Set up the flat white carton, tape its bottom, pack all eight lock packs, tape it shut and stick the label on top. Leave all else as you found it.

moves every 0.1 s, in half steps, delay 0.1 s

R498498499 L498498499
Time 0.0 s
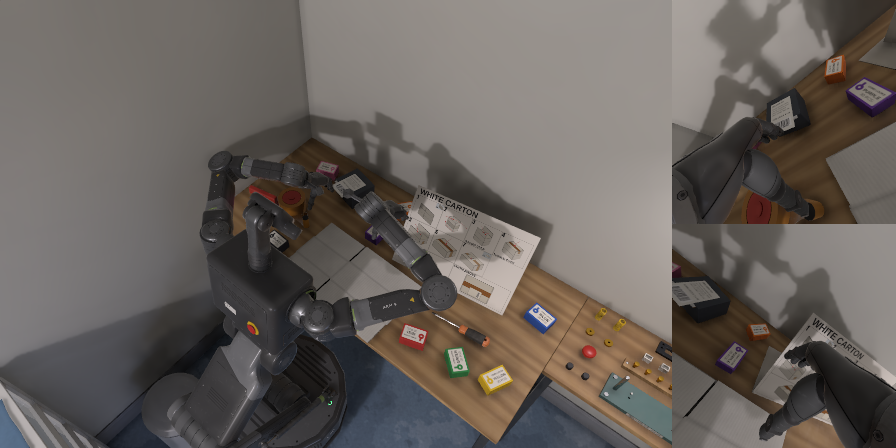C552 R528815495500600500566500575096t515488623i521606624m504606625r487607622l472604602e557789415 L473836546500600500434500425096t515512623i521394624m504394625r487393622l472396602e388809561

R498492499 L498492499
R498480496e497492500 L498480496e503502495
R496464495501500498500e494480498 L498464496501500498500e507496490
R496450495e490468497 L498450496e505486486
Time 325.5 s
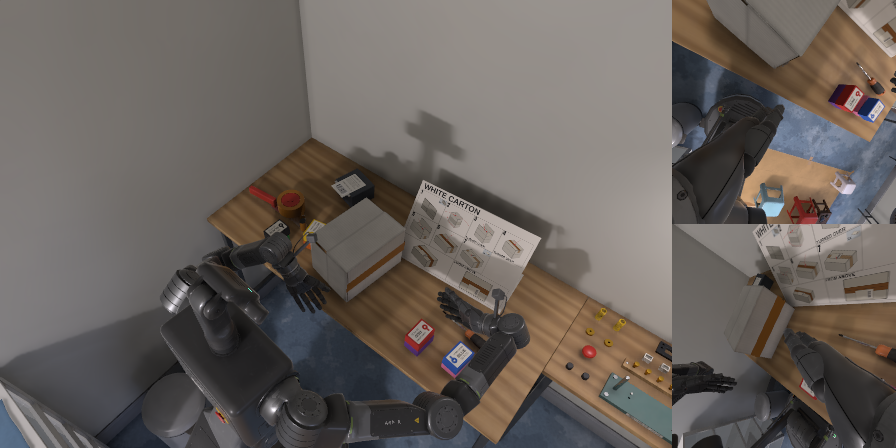C552 R557815413402521502513553584030t555604574i527643597m504653602r483645597l460623585e546797338 L476813419551532420493409459030t555396575i527357596m505347602r482358602l460378585e394825468

B516492533
B525488549
B531486561
B535485568
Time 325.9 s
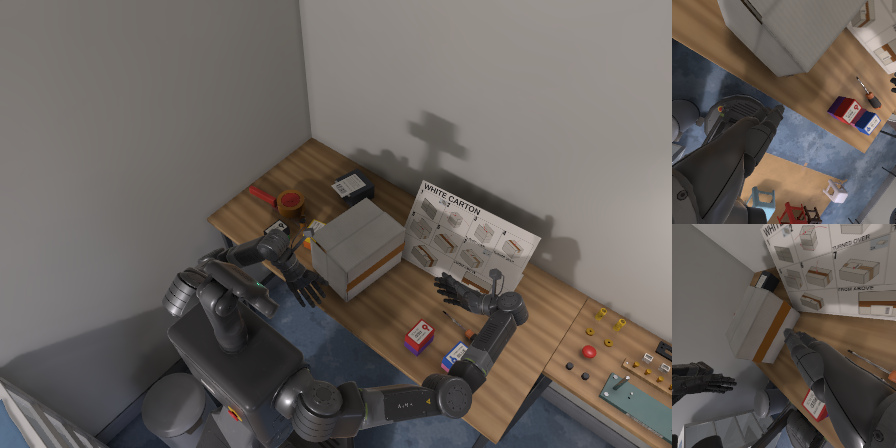C552 R559815433403521489502553585030t555604574i527643597m504653602r483645597l460623585e558797357 L478813428561532428499409459030t555396575i527357596m505347602r482358602l460378585e390825466

B535485569
B534485566
B528487556
B521490543
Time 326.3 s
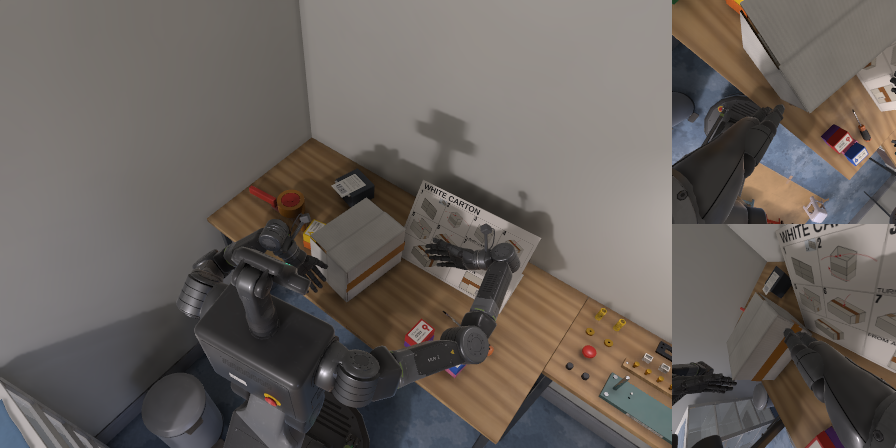C552 R559815463407521471486553583030t555604574i527643597m504653602r483645597l460623585e571797387 L480813443573532440507409460030t555396575i527357596m505347602r482358601l460378585e386825463

B513494527
hold
hold
hold
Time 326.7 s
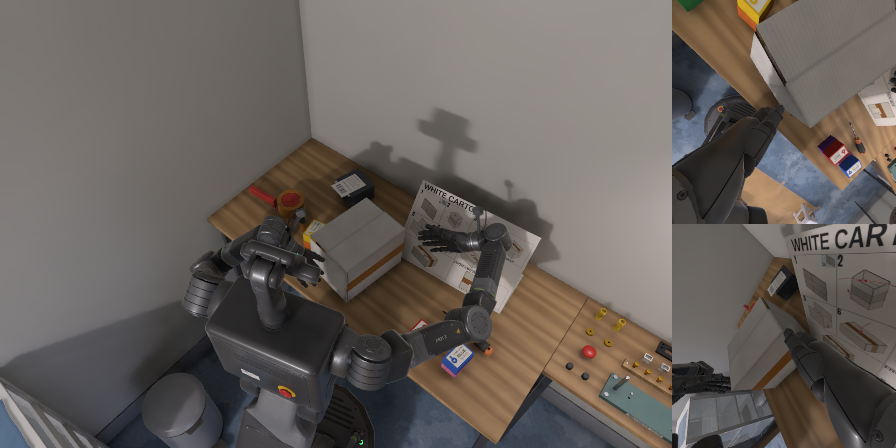C552 R557815470408521466482553583030t555604574i527643597m504653602r483645597l460623585e574797394 L479813446576532444508409460030t555396575i527357596m505347602r482358601l460378585e385825462

hold
hold
hold
hold
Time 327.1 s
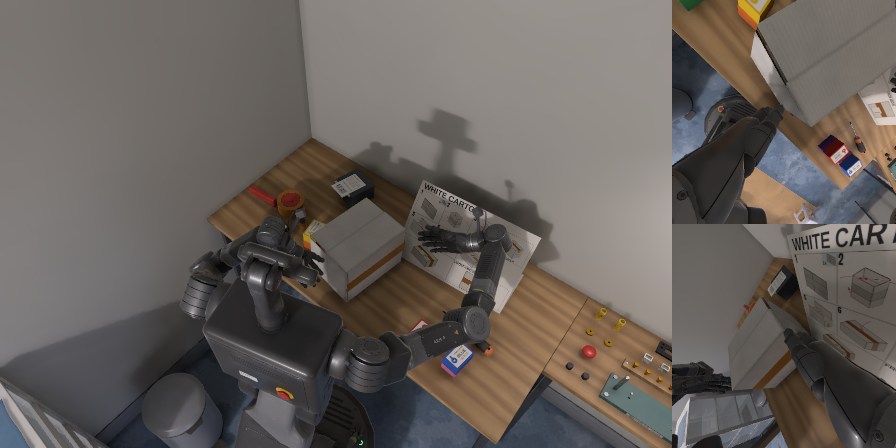C552 R557815470408521467482553583030t555604574i527643597m504653602r483645597l460623585e573797395 L480813446576532444508409460030t555396575i527357596m505347602r482358601l460378585e385825462

hold
R497496498
hold
hold
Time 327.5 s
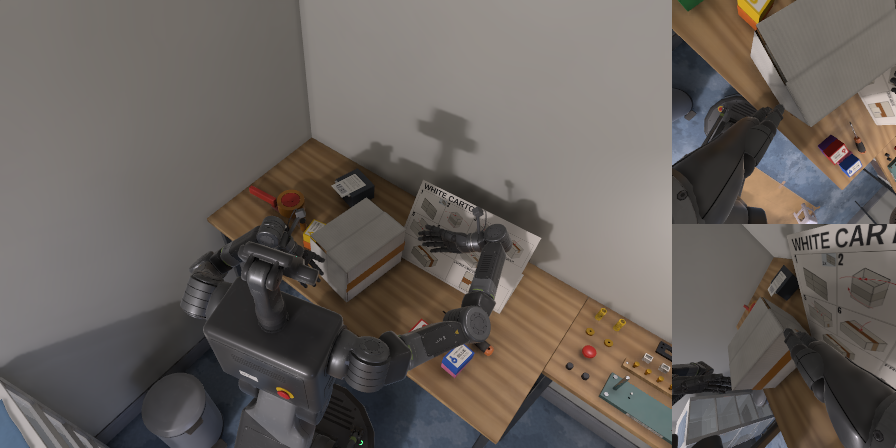C552 R557815470408521467482553583030t555604574i527643597m504653602r483645597l460623585e573797395 L480813446576532444508409460030t555396575i527357596m505347602r482358601l460378585e385825462

R475502531500498500500 L506498502500498500500
R450504563500496500500 L514498505500496500500
R431506586501494498500 L518498506500494500500
R431506586501494498500 L517500507500494500500
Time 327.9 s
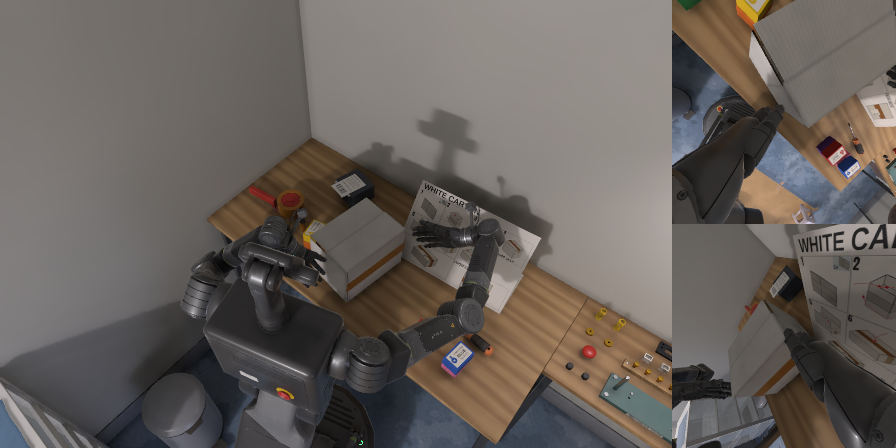C552 R550816479409521465480553582030t555604574i527643597m504653602r483645597l460623585e567795405 L482813447577532445509409460030t555396575i527357596m505347602r482358601l460378585e387825463

R435504577501494498500 L519498508500494500500
R440502563 L520498510
R453502538501498498500 L521498512500496500500
R461502516501498498500 L522498514
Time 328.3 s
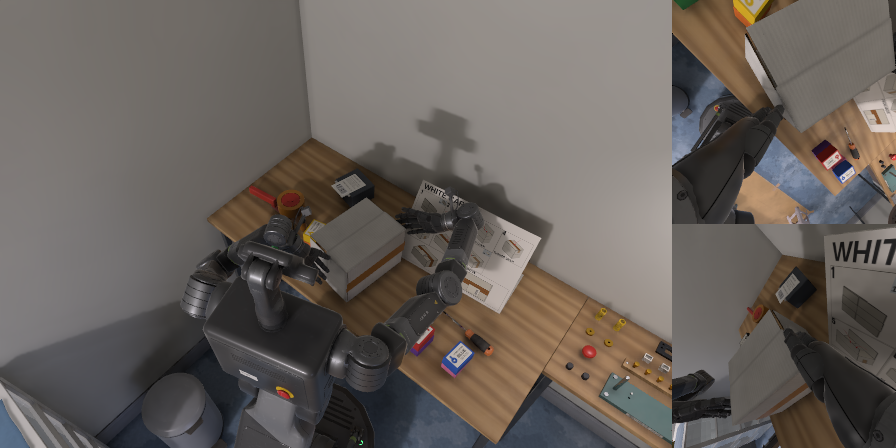C552 R539817492410521462478553582030t555604574i527643597m504653602r483645597l460623585e556790420 L486813450579532447511409461030t555396575i527357596m505347602r482358601l460378585e391825464

R472500497 L523498516
R476496485500500500500 L523498516
R484494471500508500500 L507494510
R486490461499516502500e556552415 L489488505i502501501
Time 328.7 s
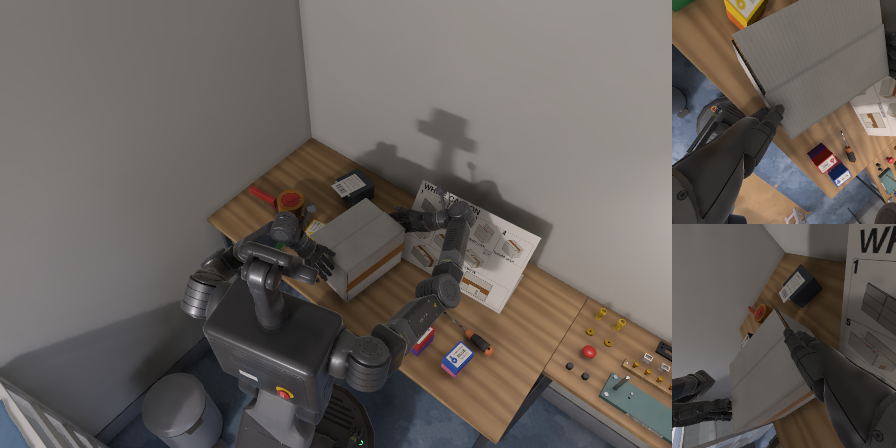C552 R535817491410522463479553582032t555604574i527645595m504655600r483646597l460623585e559796414 L490813453579532448511409461030t555396575i522357596m505347602r482358601l460378585e394824465

R487490449499522502500r500498502e559552397 L477488501501502498500i504501501
R485490442499526502500m500497503 L473488500i504501502
R481492440499528502500r499498501 L472492502502504497500i505501502
R480494439499530502500i500497503m500497504r499500500 L470494503502504497500i506501502
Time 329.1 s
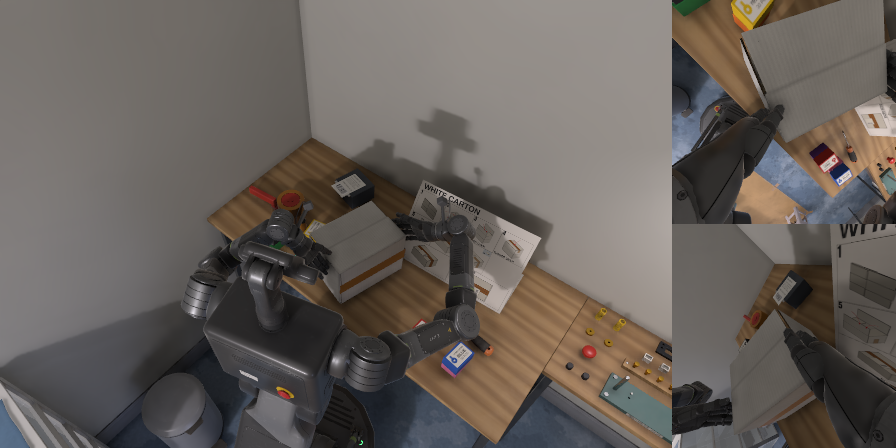C552 R533816482405523480495553585031t555604574i527645595m504655600r483645597l460623585e570805393 L485812453579532448512408461030t555396575i521356596m505347602r482358601l460378585e390823465

R478496438500530503500i500497503r499499501 L471494506502504497500i507501502
R478498435499532504500i500497504m500496504 L473496507i508501502
R475498435499532504500i500497504m500497504 L477496508502504497500i508501501
R472498436498532503500m500496504r501499501 L479498509502506497500i509502503
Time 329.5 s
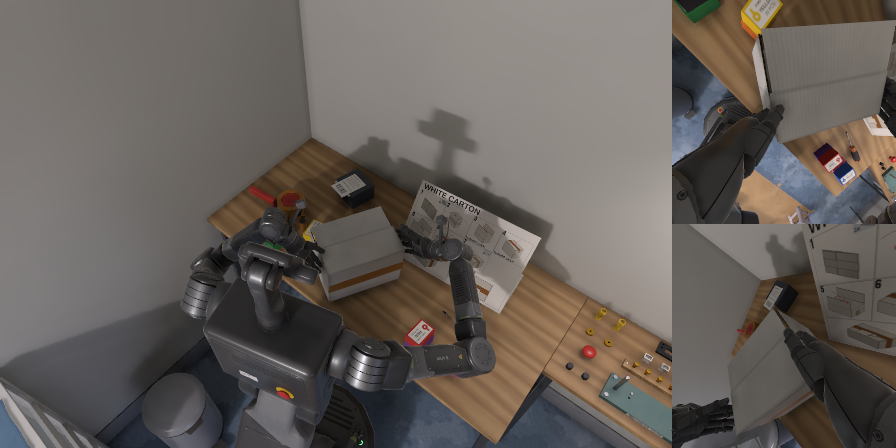C552 R530816473403523499511553584031t555604574i526645596m504655600r482645597l460623585e575808377 L480811454578532447511409461031t555396575i522355595m505347602r482358601l460378585e386823464

R470500439499530502500m501496505 L481498509i509503503
R469502443499526502500i501497503 L483500510i510502502
R470502449500524503500m500495505 L489500509502504497500i510503502
R472504453499522504500i500496504m500495505 L491502509i510504503
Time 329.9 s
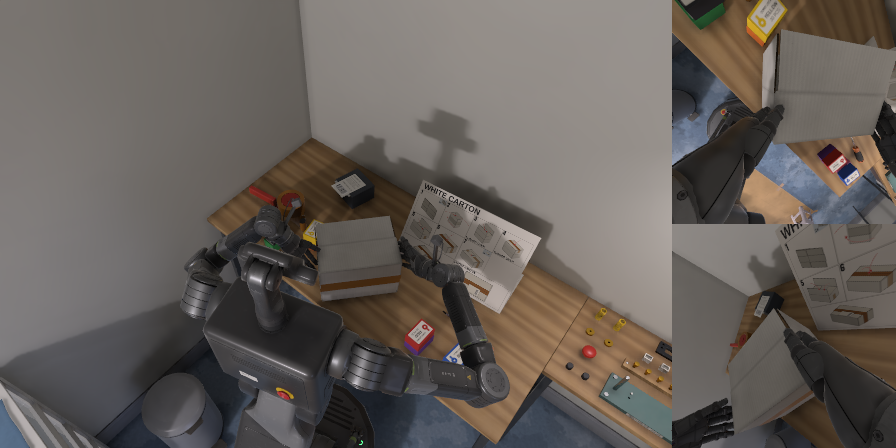C552 R526816461405523522531552579031t555604574i527644596m505655601r482645597l460623585e580804354 L476812456577533446511409460032t555396575i526353593m505347602r482358601l460378585e381821464

R476508461499520504500r500499501 L493504507501506496500i509505505
R476508468498516503500m500495505r500499501e505476462 L497506505i508507508
R481504482i500496504m500495505e504484481 L499504502i506508509
R486500492500500503500i500496505
